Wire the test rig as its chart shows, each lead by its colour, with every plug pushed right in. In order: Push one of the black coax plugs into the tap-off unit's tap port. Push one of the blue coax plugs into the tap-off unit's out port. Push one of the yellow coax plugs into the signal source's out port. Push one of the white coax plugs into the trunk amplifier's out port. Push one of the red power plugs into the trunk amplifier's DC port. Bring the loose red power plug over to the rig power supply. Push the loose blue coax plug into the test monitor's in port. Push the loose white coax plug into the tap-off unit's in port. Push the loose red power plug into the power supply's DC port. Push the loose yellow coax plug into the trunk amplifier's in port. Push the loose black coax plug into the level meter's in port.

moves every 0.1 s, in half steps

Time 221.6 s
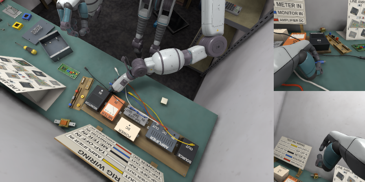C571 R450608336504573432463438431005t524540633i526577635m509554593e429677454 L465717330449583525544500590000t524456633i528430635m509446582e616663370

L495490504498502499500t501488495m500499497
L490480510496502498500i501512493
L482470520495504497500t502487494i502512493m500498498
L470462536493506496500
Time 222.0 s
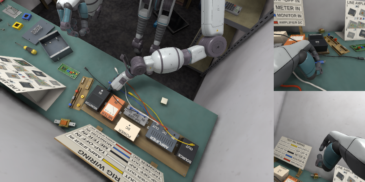C571 R450608336504573432463438431005t524540633i526577635m509554593e429677454 L463714332451584524545501589000t524456633i527430636m509445579e615663370

L456458549489510494500
L443460565488512493500e455506492
L432466577485514494500e441508491
L427470581483516493500
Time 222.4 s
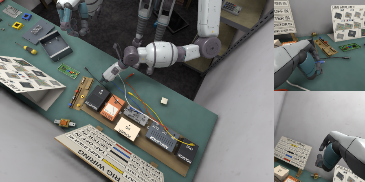C571 R450608336504573432463438431005t524540633i526577635m509554593e429677454 L454706342455587521551506586000t524456633i527429636m509444578e607664368

L427470577481516492500
L438466565481518490500
L452468547479518489500
L467466523474520489500e460470469
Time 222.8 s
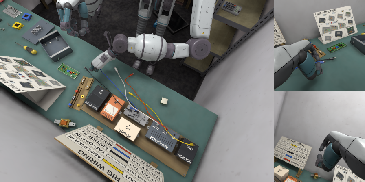C571 R450608336504573432463438431005t524540633i526577635m509554593e429677454 L440699356464592512563515577000t524456633i527429636m509444578e593664366

L481468506474524489500
L491464491473524488500
L496466486473524488500
L497466485473524488500
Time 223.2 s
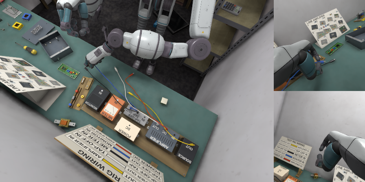C571 R450608336504573432463438431005t524540633i526577635m509554593e429677454 L438693355473596499576523561000t524456633i527429636m509444578e588656359

L497464485473526488500
L497466485471526487500
L497466485471524487500
L500468484473524488500e489444465
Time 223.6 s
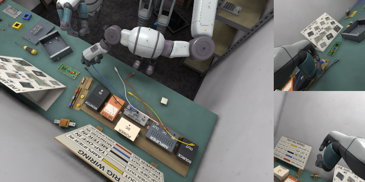C571 R450608336504573432463438431005t524540633i526577635m509554593e429677454 L438686352480596483587526542000t524456633i527429636m509444578e586646352

L502470483473524488500
L507472479473524488500
L510478476473524488500
L516482470471524487500
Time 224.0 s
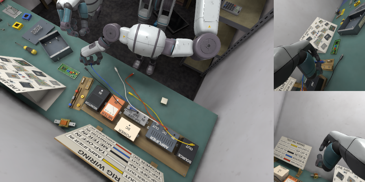C571 R450608336504573432463438431005t524540633i526577635m509554593e429677454 L439680347484593467595524521000t524456633i527429636m509444578e586635346

L522486467471524487500
L527490462474524486500
L530492461474524486500e526444477
L528492460473526488500
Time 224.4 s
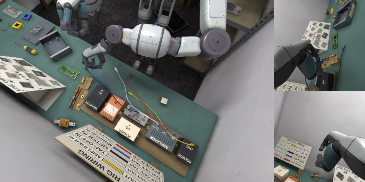C571 R450608336504573432463438431005t524540633i526577635m509554593e429677454 L444678339485586451599517501000t524456633i527429636m509444578e590625341

L530492461471526487500
L528496460473524488500
L527500458473522488500
L522510455473524488500
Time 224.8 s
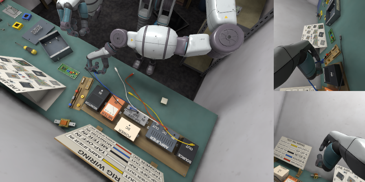C571 R450608336504573432463438431005t524540633i526577635m509554593e429677454 L450677330483576437598506481000t524456633i527429636m509444578e596617338

L518520449473524488500
L514528448475522487500
L507532452479518489500e498478495
L505528462484514492500e496486495
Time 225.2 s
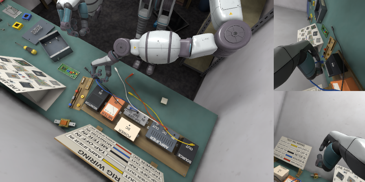C571 R450608336504573432463438431005t524540633i526577635m509554593e429677454 L453681319478566428594493466000t524456633i527429636m509444578e598611337

L502522471488510496500e496492498
L501514485493506496500
hold
L499502502500500500500
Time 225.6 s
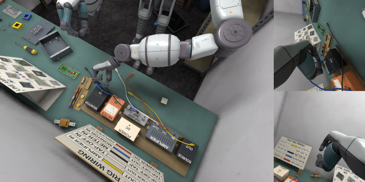C571 R450608336504573432463438431005t524540633i526577635m509554593e429677454 L453684315477562425592488462000t524456633i527429636m509444578e597610337

hold
hold
L501506498505500498500
L501514498514498496500
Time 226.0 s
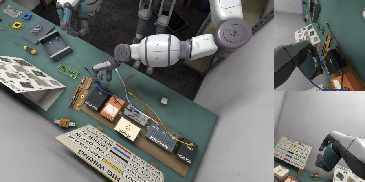C571 R450608336504573432463438431005t524540633i526577635m509554593e429677454 L453685315477563426592489462000t524456633i527429636m509444578e597610337

L500522496523496494500
L499526493528496494500
L498528492526496493500
L496526491521496495500
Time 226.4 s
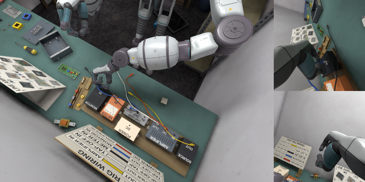C571 R450608336504573432463438431005t524540633i526577635m509554593e429677454 L453690315481575437592492463000t524456633i527429636m509444578e593605335

L495518493
L494510494
L497504496
hold
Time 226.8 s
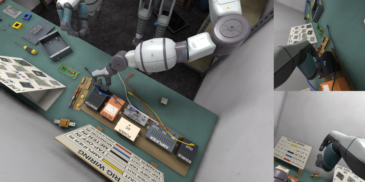C571 R450608336504573432463438431005t524540633i526577635m509554593e429677454 L452693314483578440593492463000t524456633i527429636m509444578e590604335

hold
hold
L500506500
L499512497
L496512495
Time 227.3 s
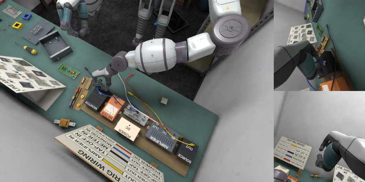C571 R450608336504573432463438431005t524540633i526577635m509554593e429677454 L452694313483578440593492463000t524456633i527429636m509444578e590604335

L492508494
L492508494
L493508496499500502500
L496506495497500505500
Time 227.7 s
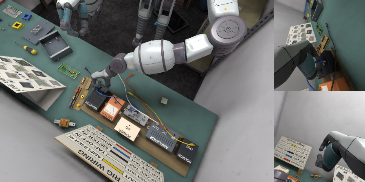C571 R450608336504573432463438431005t524540633i526577635m509554593e429677454 L451696312482578440593493463000t524456633i527429636m509444578e589606335

L496504495494500506500
L499506497490500510500
L501506503486500518500
L507510504482500520500
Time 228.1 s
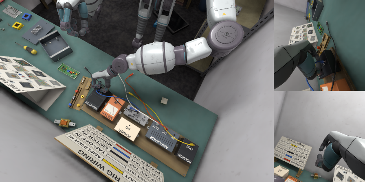C571 R450608336504573432463438431005t524540633i526577635m509554593e429677454 L450697312477573436593497464000t524455633i527430636m509444578e593614338

L507506504482500522500
L507506504481500524500
L509508505481502524500
L510508507482502522500
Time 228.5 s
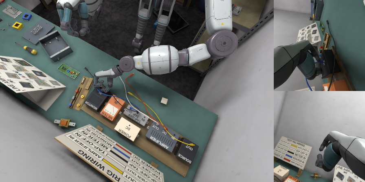C571 R450608336504573432464438431005t524540633i526577635m509554593e429677454 L450696312466560428593507463000t524455633i527429636m509444578e602633346

L511510506483500518500
L509510505486500518500
L507508504489500512500
L503508504502500496500e498488490
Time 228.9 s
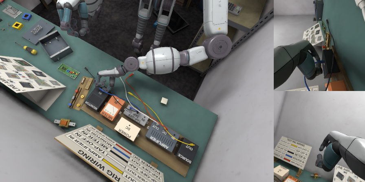C571 R450608336504573432463438431005t524540633i526577635m509554593e429677454 L451696313460549423591514462000t523455633i527429636m509444578e608647355

L502506501512500482500e479426450
L501504498511500483500
hold
L504506502
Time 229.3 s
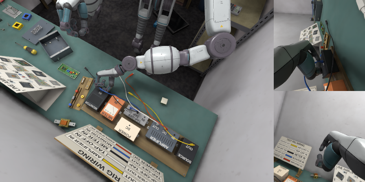C571 R450608336504573432463438431005t524540633i526577635m509554593e429677454 L451697313464556426592509462000t523455633i527429636m509444578e605637348

L504504500501500498500
hold
L501504498
hold
